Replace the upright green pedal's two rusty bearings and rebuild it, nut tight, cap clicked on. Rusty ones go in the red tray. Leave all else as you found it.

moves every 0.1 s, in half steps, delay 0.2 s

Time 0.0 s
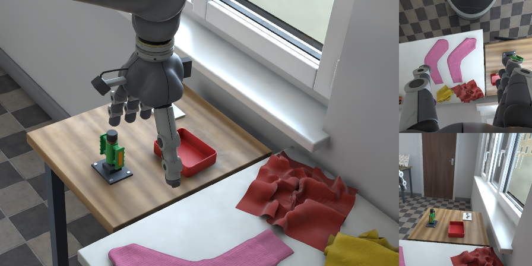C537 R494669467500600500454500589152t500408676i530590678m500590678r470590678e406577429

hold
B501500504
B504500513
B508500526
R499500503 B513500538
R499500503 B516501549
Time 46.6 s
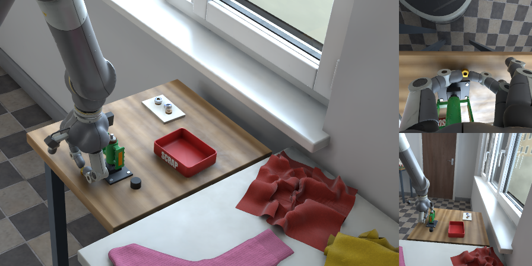C537 R454746535491599511438486577010t500482658i530596676m500515661r470595676e438591485

Rt500498500
R500498500500502500500m500502500
R500486500498508500500i500514493r500514492
R500470500498518500500i500517491r500517491
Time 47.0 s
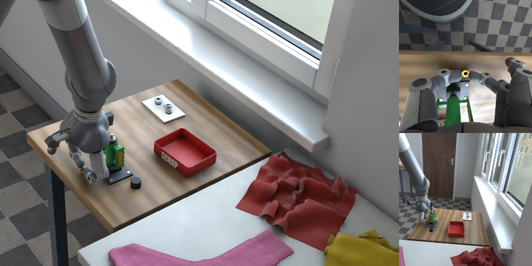C537 R454746535491599511437486577013t500480658i530596676m500517661r470595676e438591485

R502452502494540502500t500501500i500520488r500517490
R504438500490564503500i500515490m500500499r500516489
R508432503488580503500i500512491r500513490
R514434505488586503500i500508493r500510492
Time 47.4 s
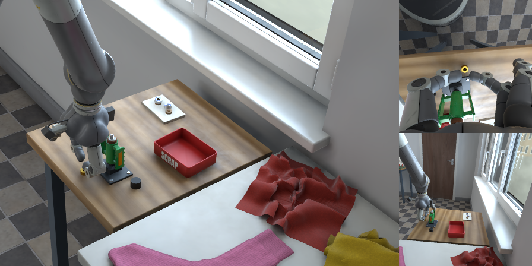C537 R455738535493599510457488589014t500480658i530614666m500518661r470612667e429586483

R522438506488588501500
R529442508490588499500r500503498
R535450509490586499500
R543458511492580499500
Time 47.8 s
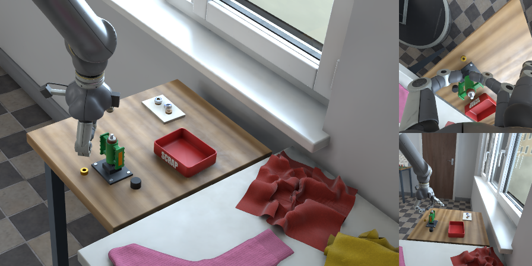C537 R459724536496600505521496598013t500481658i530624658m500517660r470623658e418582481

R545476512494562498500
R539490509496546498500r500502498
R526502506496530498500
R516510503498518498500
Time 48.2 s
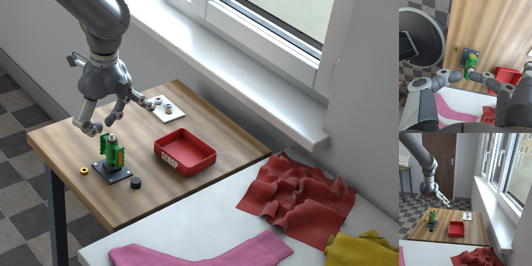C537 R468716539499600501569500572013t500481658i530624657m500518660r470623659e418583484

hold
hold
hold
R500500500500500500500
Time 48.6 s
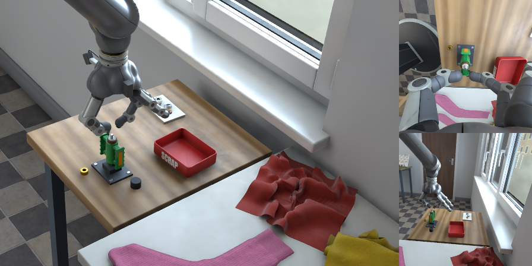C537 R471718539500600500577500563013t500481658i530624657m500518660r470623659e418584486

hold
hold
R498510500
R496520502
R496528502
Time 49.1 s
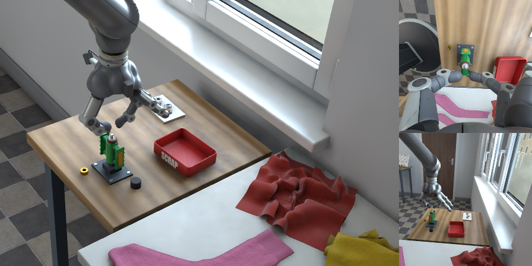C537 R471718539500600500577500563013t500481658i530624657m500518660r470623659e419584486

R498528500
R500524498
R500516500
R500508500
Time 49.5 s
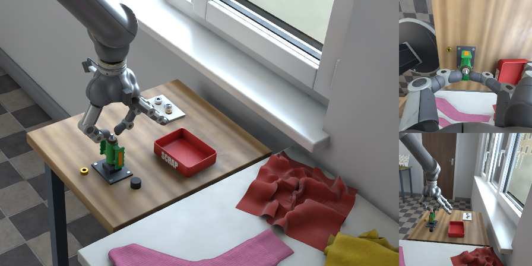C537 R470724539500600500577500563013t500481658i530624657m500518660r470623659e420586489

hold
hold
Rt500499500
Rt500504500m500496500r500502498
Rm500495500
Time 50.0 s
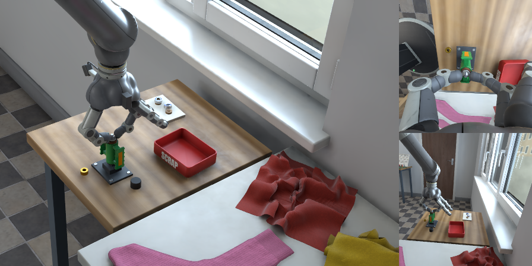C537 R470725539500600500577500563013t500481658i530624657m500517660r470623659e421586490

Rt500504500
Rt500499500m500499500
Rt500501499i500498502m500496498r500501499
Rt500503498i500493506m500494497r500496503
Rt500503498r500492506
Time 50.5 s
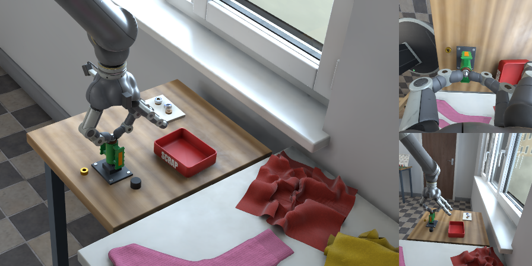C537 R470725539500600500577500563010t500483658i530624657m500515660r470622660e421586490

R500496500t500504498i500492506m500494497r500492506
R500490500i500492506r500495504
R500486500i500492506r500498501
R500486500i500492505
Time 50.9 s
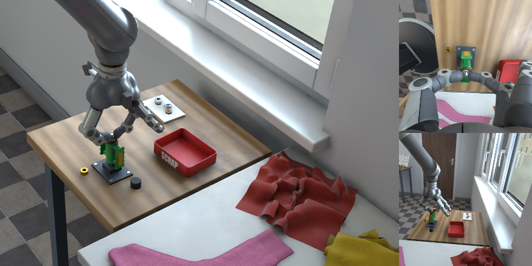C537 R470724539500600500577500563009t500483658i530615665m500515660r470609670e420586489

R500492500i500492505
Ri500492505r500502498
Ri500492505
Ri500493504
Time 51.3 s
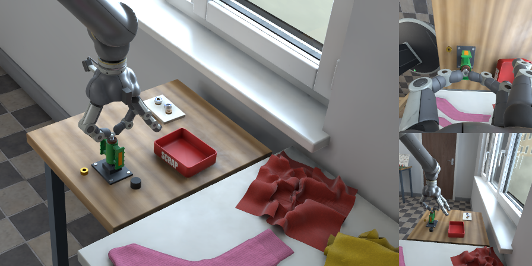C537 R470722539500600500577500563009t500483658i530606671m500515660r470603673e420585488

R500498500
R500484502
R496474506
R486478523502500498500i500498501
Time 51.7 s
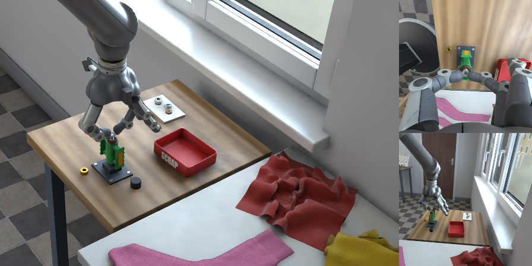C537 R470721539500600500577500563009t500483658i530599675m500515660r470602674e419585487

R479494542504500496500
R474530554504500494500
R474564556505500490500
R478588546507500490500
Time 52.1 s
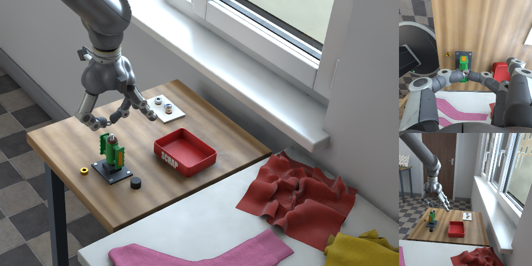C537 R466721547502600503577496563009t500483658i530598675m500515660r470602674e417585490

R482598531509500491500
R491590515509500493500
R496574506506500494500
R498552500504500496500
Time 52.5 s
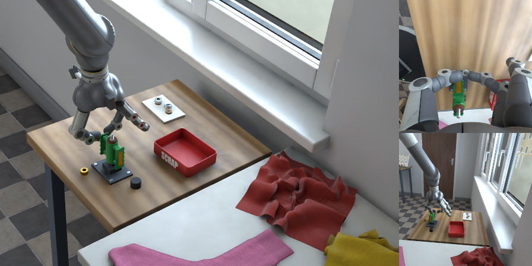C537 R462740555509599507577489563009t500483658i530598676m500515660r470602674e419593503

R500532498
R500514498
hold
hold
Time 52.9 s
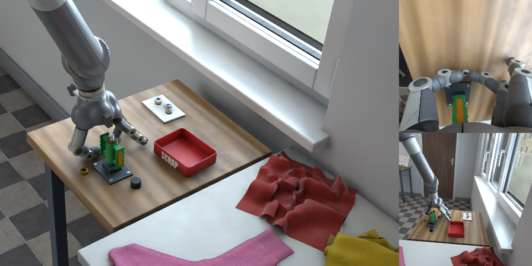C537 R462748555510599509577486563009t500483658i530598676m500515660r470602674e421597507

R500500500500498500500t500502499m500497498r500503498
Rt500499500m500499500r500501500
R500500500500498500500t500498500m500502500
R500498500t500497500m500503500
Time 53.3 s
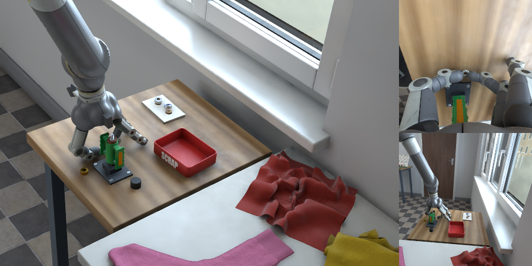C537 R462748555510599509576486563009t500483658i530598676m500515660r470601675e421597507

R500486500500502500500t500495500m500505500
R500468498t500493500i500509495m500507500r500508495
R502442496498502504500i500516490r500513492
R505420492496500506500i500520487r500515489
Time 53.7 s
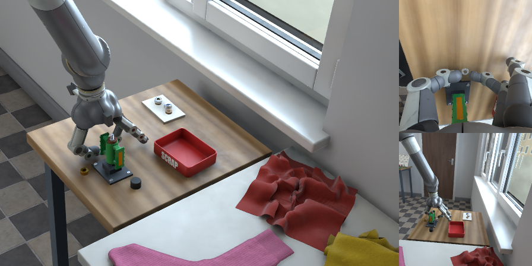C537 R462745555510599509576486563018t500478658i530599675m500520660r470603673e420595505

R511408483493500508500i500516489m500501500r500508494
R516408471491500509500i500512491r500505496
R525418458491500509500i500507494r500505496
R530434448493500510500i500505496r500512490
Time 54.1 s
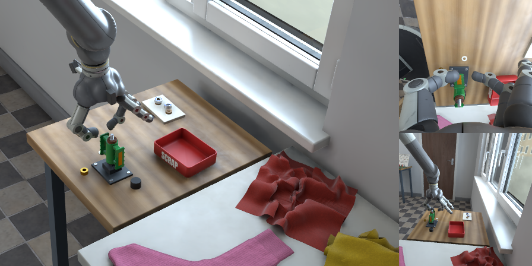C537 R464726551505600505577493563025t500475658i530620661m500523660r470613667e417587493

R528468450493500508500
R523502458
R514528475
R505540490498500502500r500501499
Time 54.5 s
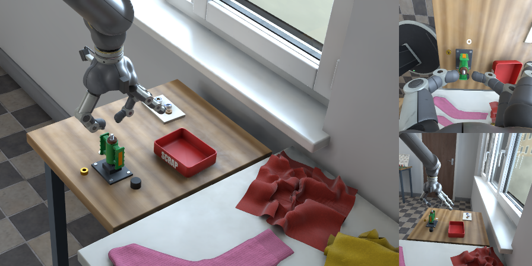C537 R470718541500600501577499563026t500474658i530625657m500523660r470624658e418584486

R500536498
R500524500
hold
R500502500
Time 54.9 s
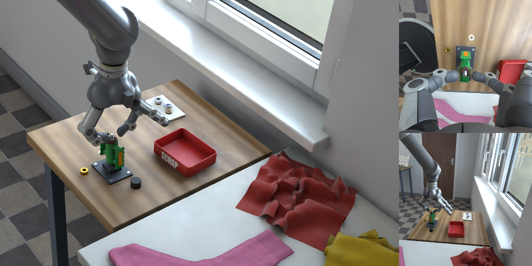C537 R470726539500600500577500564026t500474658i530625657m500523660r470625657e421587490

hold
hold
Rt500504500m500496500
Rt500505500m500495500
Rt500505500m500495500
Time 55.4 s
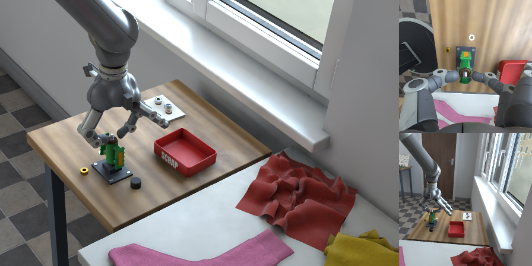C537 R470726539500600500577500563025t500474658i530625657m500523660r470625657e421587490

Rt500504500m500495500
Rt500503500m500495500
Rt500503500m500495500
Rt500500498m500497498r500499501
